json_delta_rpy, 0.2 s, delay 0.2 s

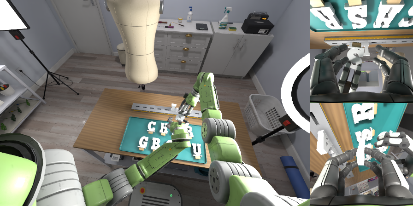R 575 -109 158, -28 32 -91, -95 7 31, 9, tips 18 -13 145, 18 12 146, -18 12 146, -18 -13 145. L 509 -79 133, 74 -1 -67, 5 100 4, 66, tips 19 41 146, 18 -41 147, -18 -42 146, -18 39 146. Base. Camera 109 10 838, 60 8 -79, 14 -99 0

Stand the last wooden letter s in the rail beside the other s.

{"right": {"position": {"x": 28.0, "y": -31.7, "z": -9.8}, "rotation": {"roll": -3.0, "pitch": -7.7, "yaw": 1.6}, "grip": 0.00, "ring": {"ring_x": 0.0, "ring_y": -0.9, "ring_z": 1.8}}, "left": {"position": {"x": -3.5, "y": -4.1, "z": -27.1}, "rotation": {"roll": -0.2, "pitch": 5.1, "yaw": 1.6}, "grip": 0.51}}
